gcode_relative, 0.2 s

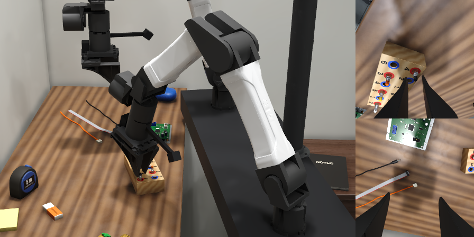R 359 -319 188, 1 1 -100, 1 100 1, 75. L 323 -27 60, 20 -27 -94, 80 60 0, 22. Camera 421 1232 784, -13 -90 -42, -99 15 0

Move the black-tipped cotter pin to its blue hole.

T2 G91 G1 X-0.7 Y0.9 Z-2.6 A0.2 B0.2 C0.0 S22.1
